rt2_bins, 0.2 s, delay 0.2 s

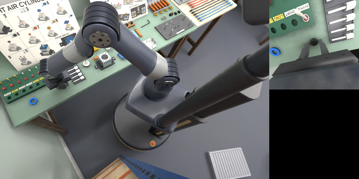R 504 262 823, 11 -5 -99, -39 -92 0, 36. Base. Camera 76 396 1608, 10 -40 -91, -85 -52 13

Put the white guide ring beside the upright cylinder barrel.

0 127 108 154 130 131 128 135 128 128 128
